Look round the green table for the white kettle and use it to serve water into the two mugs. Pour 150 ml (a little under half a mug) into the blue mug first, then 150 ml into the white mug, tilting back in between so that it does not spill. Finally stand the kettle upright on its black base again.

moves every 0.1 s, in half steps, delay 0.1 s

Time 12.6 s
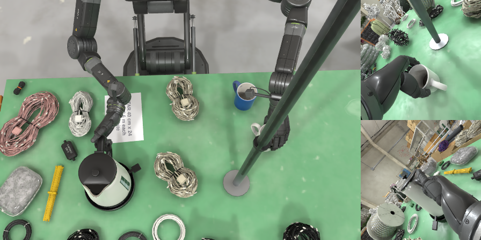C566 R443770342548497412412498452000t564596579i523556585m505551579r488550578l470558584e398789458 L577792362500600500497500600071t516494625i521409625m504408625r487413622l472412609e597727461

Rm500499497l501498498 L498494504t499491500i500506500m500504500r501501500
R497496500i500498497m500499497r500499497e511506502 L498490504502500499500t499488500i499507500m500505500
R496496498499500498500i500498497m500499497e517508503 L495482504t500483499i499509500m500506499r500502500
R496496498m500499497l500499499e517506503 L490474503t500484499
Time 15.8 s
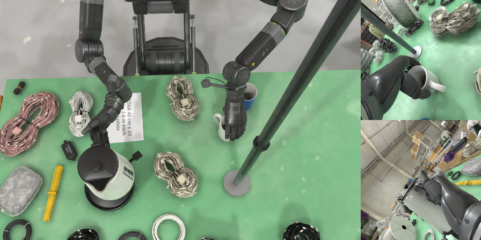C566 R442747340542484411409491459000t554600577i522546576m505541566r488539563l471549574e406787453 L541792372500600500497500600074t515497624i521409625m504407625r487410622l472411609e592725455

R551452550492474506500l500499499e498510514 Lt500503500i500497500m500497500r500497500l501499500
R558450556495470506500m500501496r500501497e480500507 Lt500509500i500492500m500492500r500492500l500491497
R561450560500468507500i500499496l500499499e465486496 Lt500512499i500491500m500489500r500488500l500489495
R562454558506468508500l500499499e462476485 L498490501t500511499i500492500r500492500l500489495
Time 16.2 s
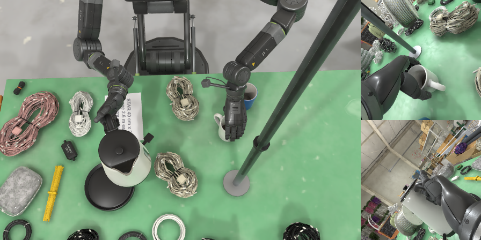C566 R454740350559486420419488442000t554600577i522545575m505540564r489539563l471548574e403788455 L541792372500600501497499600088t515504624i521402625m504400625r487403622l472406607e592725455

R562460558510468507500m500501497r500501497e465466479 L498476501i500494499r500493500l500492496
R563462556513470511500m500501497l500499499 L500458503r500496500
R563464556514470512500i500500496l500499499 L500442503
R563466556514470512500m500501497r499501497 L502434506
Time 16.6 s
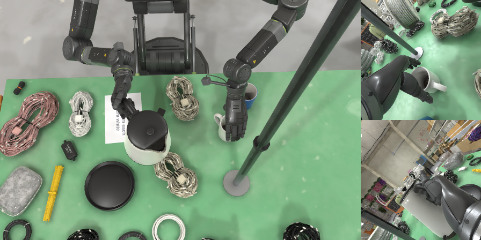C566 R468734362575499434435491425000t554600577i522544574m505540564r489538562l471547572e396782451 L541787372500600501497500600096t515512623i521394624m504394625r487394622l472396602e592723455

R563468553512470513500l500499499e490452465 L505434511e505472511
R565468552512470516500i500500496m500501497e496448464 L516442518498498501500e514474519
R562470551512470516500r500501497l500499499e503448463 L527452530500496503500
R562474551512472516500i500500496m500501497l501499499e511450465 L540464545500494503500
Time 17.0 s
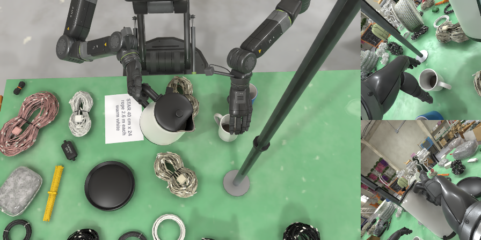C566 R483730373587514453453495412000t554600577i522544574m505539563r488538561l471546571e394772444 L544774374500600500496500600096t515512623i521394624m504394625r487393622l472395602e594718459

R565476552511472519500e517448463 L555476559498494504500
R566474551510472520500m500501496r500501497l500499499e524446465 L565484569498492504500
R565478549508472521500i500500496l500499499e528448467 L573490576498490504500
R560480545508472521500e532448469 L574492577498490504500
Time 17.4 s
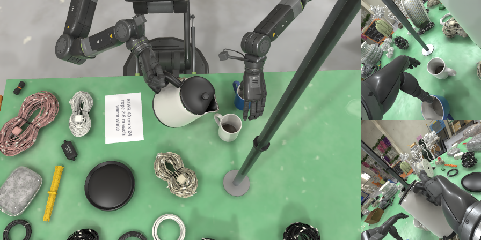C566 R497727384591531473472499404000t554600577i522543573m505539562r488537560l471545570e398762437 L556770387497600498491501600096t515512623i521394624m504394625r487393622l472395602e603718472

R558486542509474523500r500501497l500500499e536448471 L575496579499490506500
R557488540508476524500i500500497l500500499e539446472 L572492579499492506500
R555492539506478525500e536436474 L573492580498492504500
R551498537506478528500m500501496l500500499e538436477 L575494579498490504500
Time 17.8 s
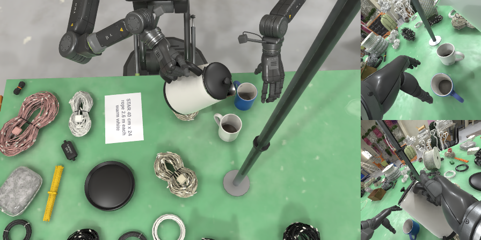C566 R511727393588547493490503401000t554600577i522543572m505539562r489537560l471544569e406752431 L572769403493600496484503599096t515512623i521394624m504394625r487393622l472395602e612723494

R548498535507480530500r500501497e546442481 L574492577498490504500
R546506533505482531500i500500496l500500499e554450486 L572494579499490506500
R544510530504484532500e555452490 L574494577499490506500
R539512526504484532500l500500499e554454493 L571494574498490504500
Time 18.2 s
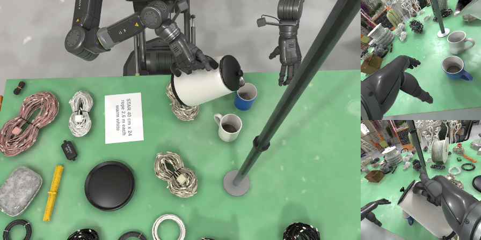C566 R522730401577564507504507400000t554600577i522542572m505538561r489537559l471544569e415741427 L588769419490599494477504597096t515512623i521394624m504394625r487393622l472395602e613731517

R531512522504488529500i500500497r499501497e549460496 L561494567500492503500
R525512517502490526500m500501497e543468498 L546494553500494503500
R518510514501492522500i500500497l500500499e537472500 L531494536
R510506510500494517500r500501497e527478500 L517496520500498500500
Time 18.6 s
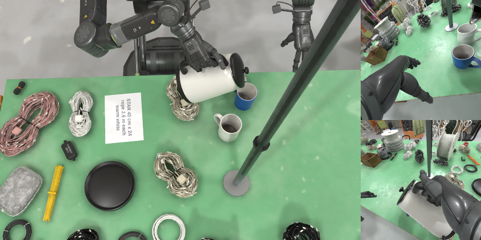C566 R529735405563576516511511401000t554600577i522542571m505538560r488536559l471544568e424734426 L600768432488599492471504596096t515512623i521394624m504394625r487393622l472395602e610737534

R505500506498496511500t503499501i500500496m500501496e520480500
R501496504499500508500t505498502e516484501
R497492502499500508500t508497502r500501497
R497490502499500506500t507497502
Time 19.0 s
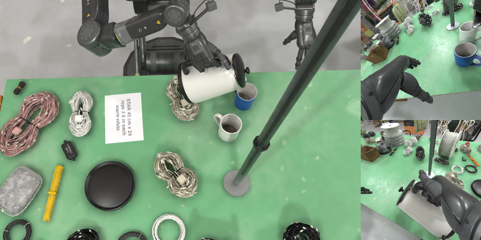C566 R531737406558579517513512402000t559598579i522541570m505537559r488536558l471544568e427733426 L602768433488599492471504596096t515512623i521394624m504394625r487393622l472395602e609738537

R495490504499500506500i500500496
Rm500501497r500501497
R496490501499500506500t499500500
R496490501
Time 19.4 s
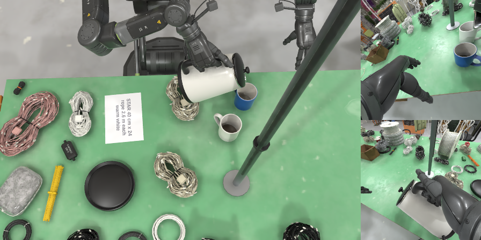C566 R530738406557580517513512402000t566595580i522540569m505537559r488536558l471544568e428732426 L602768433488599492471504596096t515512623i521394624m504394625r487393622l472395602e609738537

Rm500501497
Rr500501497
Rm500502496 L498496504
R495488504499500506500i500500496
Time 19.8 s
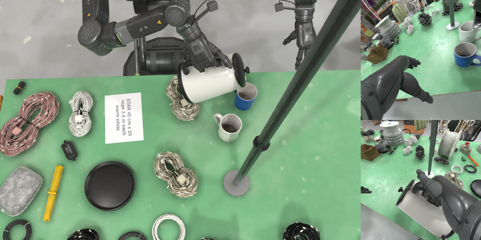C566 R530738406557580518513512402000t564596580i522540569m505537558r488536557l471544568e428732426 L602768433488599492471504596096t515512623i521394624m504394625r487393622l472395602e609738537

hold
Rm500501497
Rr500501497
Rl500500499
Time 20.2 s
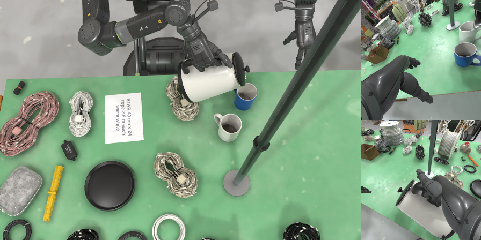C566 R530737406557580518513513402000t565596580i522539568m505537557r488536557l471544568e428732426 L602768433488599492471504596096t515512623i521394624m504394625r487393622l472395602e609738537

hold
R495492504500500507500e503488500
R498492504498502511500e506476501
R501494502498502514500e508464501
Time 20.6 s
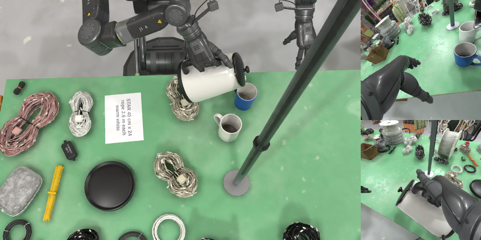C566 R530738406556581518512513402000t565595580i522539568m505537557r488535556l471544568e428731426 L602768433488599492471504596096t515512623i521394624m504394625r487393622l472395602e609738537

R504494502497502517500e514458502
R504496502499502518500i500500496e515458504
R504494502499502518500e516458505
R504494502499502518500e518460507
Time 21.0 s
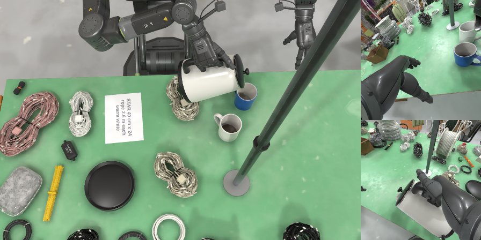C566 R532739406549585516510513401000t565595580i522539568m505537557r488535556l471544568e431725427 L602768433488599492471504596096t515512623i521394624m504394625r487393622l472395602e609738537

R504496502499502518500e520464507 L497496502
R504496502497500517500e519462509
R506496501497500517500e520464510
R506496501499500516500e523466511
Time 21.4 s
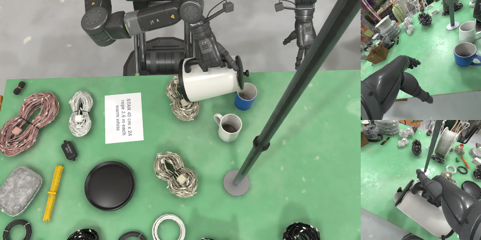C566 R533740406542589516508513401000t565595580i522539567m505536557r488535556l471544568e434719428 L602768433488599492471504596096t515512623i521394624m504394625r487393622l472395602e609738537

R507496502499500516500e523470511
R506494501499500513500e518470511
R503492500498500511500e515472511
R500490503e511478509
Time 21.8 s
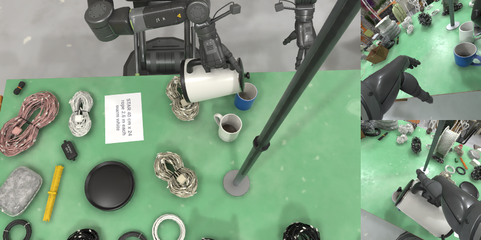C566 R535742406536592516508514401000t565595580i522539567m505536557r488535556l471544568e437714429 L602768433488599492471504596096t515512623i521394624m504394625r487393622l472395602e609738537

Re508486504
Ri500500496e509488506
hold
R496490501500500507500
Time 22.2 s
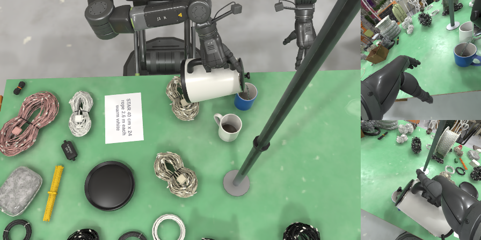C566 R535742406536592516508514401000t565595580i522538567m505536557r488535556l471544568e438712429 L602768433488599492471504596096t515512623i521394624m504394625r487393622l472395602e609738537

hold
R497490502e506488505
R498490504499500508500e506482508
R500492503e507476510
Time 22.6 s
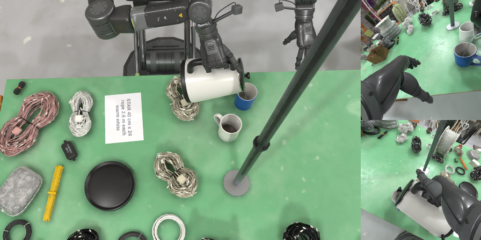C566 R535742406535592516508514401000t565595580i522538566m505536557r488535556l471544568e438712429 L602768433488599492471504596096t515512623i521394624m504394625r487393622l472395602e609738537

R500492503499500508500e508474511
R500488503499500508500e507474512
R497490502e508476507
Re508482507 Le497504500
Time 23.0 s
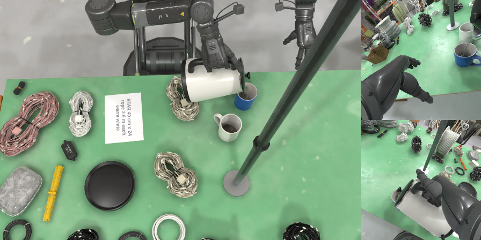C566 R536742406533593516508514401000t565595580i522538566m505536557r488535556l471544568e439708430 L602768433488599492471504596096t515512623i521394624m504394625r487393622l472395602e609737537

R497492500e507482510
R500482503498500507500e507474512
Re506486505 Le500502500
R497492502e505492506
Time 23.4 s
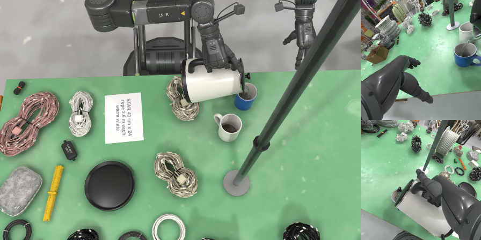C566 R536743406533593516508514401000t565595580i522538566m505536557r488535556l471544568e439706431 L602768433488599492471504596096t515512623i521394624m504394625r487393622l472395602e609738537

Re505490504
Re506492505 Le500496500
hold
hold
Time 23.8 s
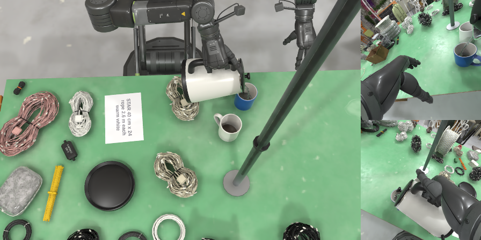C566 R536743406533593516507514401000t565595580i522538566m505536557r488535556l471544568e439706431 L602768433488599492471504596096t515512623i521394624m504394625r487393622l472395602e609739537

hold
hold
R498492501500500507500e509490506
Re509482509
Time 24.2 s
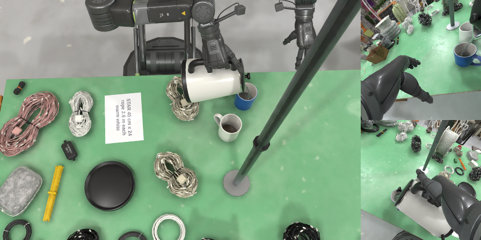C566 R536743406532593516507514401000t565595580i522538566m505536557r488535556l471544568e439705431 L602768433488599492471504596096t515512623i521394624m504394625r487393622l472395602e609738537

R500490503499500508500e511480512
Re511480512 Le500502500
R498490504e510484510
R497498502499500508500e510496507
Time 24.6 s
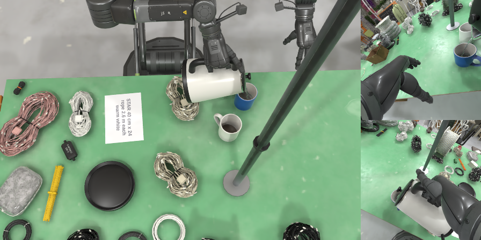C566 R537743406531594516507514401000t565595580i522538566m505536557r488535556l471544568e440703432 L602768433488599492471504596096t515512623i521394624m504394625r487393622l472395602e609736537

hold
hold
hold
hold
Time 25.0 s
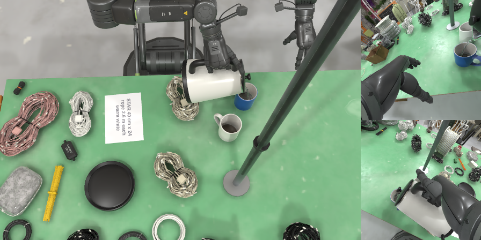C566 R537743406531594516508514401000t565595580i522538566m505536557r488535556l471544568e440703432 L602768433488599492471504596096t515512623i521394624m504394625r487393622l472395602e609738537

hold
hold
R497490502500500507500
R500490503
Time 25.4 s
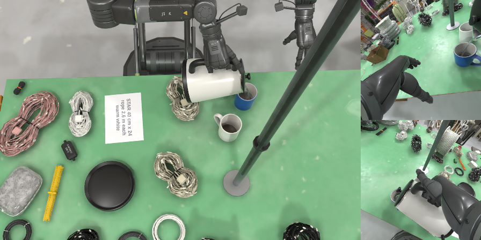C566 R537743406530594516508514401000t565595580i522538566m505536557r488535556l471544568e440703432 L602768433488599492471504596096t515512623i521394624m504394625r487393622l472395602e609738537

R500492503499500508500
hold
hold
R497490502
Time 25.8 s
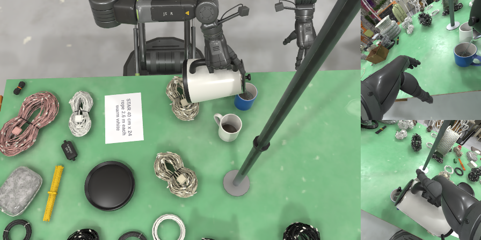C566 R537744406529594516507515401000t565595580i522538566m505536557r488535556l471544568e442703433 L602768433488599492471504596096t515512623i521394624m504394625r487393622l472395602e609738537

hold
R497492502499500508500
R497492502
R500492503
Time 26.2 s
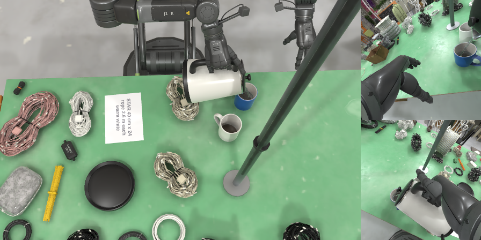C566 R537744406528595516507515401000t565595580i522538566m505536557r488535556l471544568e442703433 L602768433488599492471504596096t515512623i521394624m504394625r487393622l472395602e609738537

hold
hold
hold
R492486503500500503500
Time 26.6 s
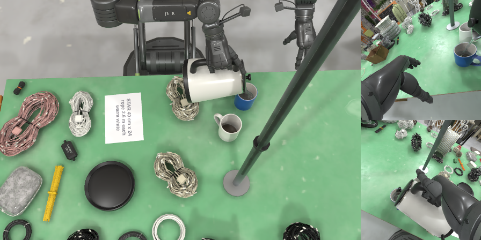C566 R538744406528595516507515401000t565595580i522538566m505536557r488535556l471544568e443703433 L602768433488599492471504596096t515512623i521394624m504394625r487393622l472395602e609738537

R485482503499500498500
R478476504499502491500
R471474504498502487500
R471472504498502484500e448496493
